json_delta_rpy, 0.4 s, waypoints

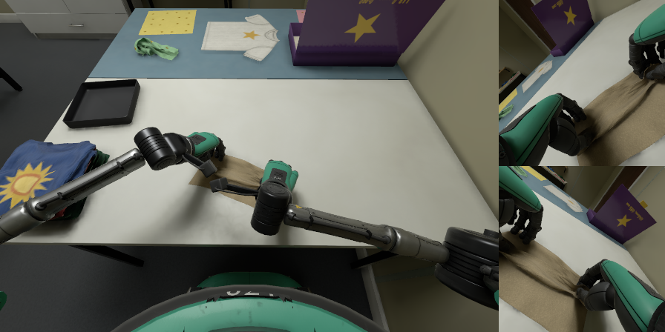R 381 -54 797, 17 -1 -99, 93 -32 16, 0, tips 16 50 121, 21 61 126, 4 58 124, -13 56 122, -28 58 109. L 452 99 796, 4 -7 -100, -88 48 -7, 27, tips 15 -29 124, 21 -69 125, 4 -73 125, -12 -66 122, -28 -68 109. Base. Head 0 51. Camera 121 0 1298, 54 0 -84, 0 -100 0

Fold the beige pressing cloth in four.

{"right": {"position": {"x": 0.3, "y": 0.0, "z": -0.3}, "thumb": {"thumb_x": 2.8, "thumb_y": 19.1, "thumb_z": -10.7}, "index": {"index_x": -0.9, "index_y": -16.8, "index_z": -6.1}, "middle": {"middle_x": 0.7, "middle_y": -4.0, "middle_z": -1.4}, "ring": {"ring_x": 0.0, "ring_y": 0.2, "ring_z": 0.0}, "little": {"little_x": 0.1, "little_y": -0.1, "little_z": 0.0}}, "left": {"position": {"x": -4.0, "y": 2.0, "z": -2.4}, "rotation": {"roll": -0.4, "pitch": -1.2, "yaw": 0.0}, "grip": 0.00, "thumb": {"thumb_x": 3.3, "thumb_y": -29.9, "thumb_z": -11.1}, "index": {"index_x": 0.0, "index_y": 16.3, "index_z": -4.9}, "middle": {"middle_x": 0.0, "middle_y": 8.3, "middle_z": -2.2}, "ring": {"ring_x": 0.0, "ring_y": 1.0, "ring_z": 0.0}, "little": {"little_x": 0.0, "little_y": 1.0, "little_z": 0.0}}, "base": {"forward": 0.0, "left": 0.1, "turn_left": 0.0}, "head": {"pan": 0.0, "tilt": -0.1}}
